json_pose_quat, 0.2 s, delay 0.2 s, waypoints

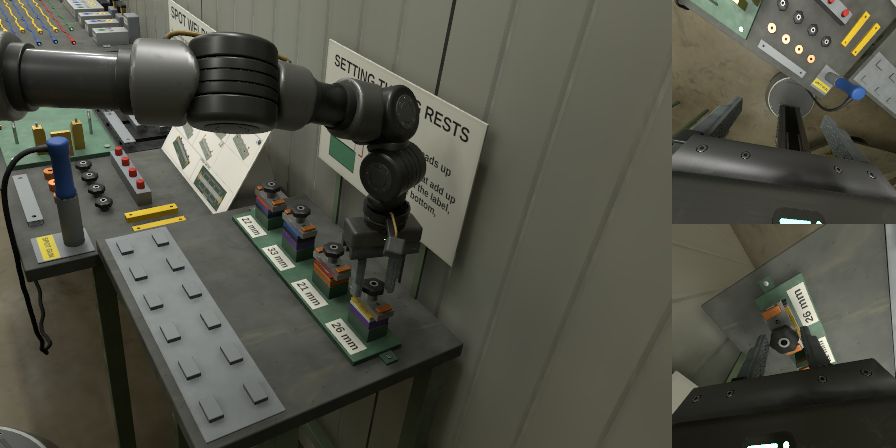R 532 -646 103, 0 0 -100, -82 57 0, 45. L 352 160 349, 0 0 -100, 0 -100 0, 110. Base. Camera -126 -1008 683, 70 48 -53, 61 -79 10
{"right": {"position": [0.532, -0.646, 0.103], "rotation": [0.001, 0.462, -0.887, -0.001], "gripper": 0.045}, "left": {"position": [0.352, 0.160, 0.349], "rotation": [0.000, -1.000, 0.000, 0.000], "gripper": 0.110}, "base": [0.000, 0.000, 0.000]}

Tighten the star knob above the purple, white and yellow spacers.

{"right": {"position": [0.532, -0.647, 0.103], "rotation": [0.001, 0.463, -0.887, -0.001]}}
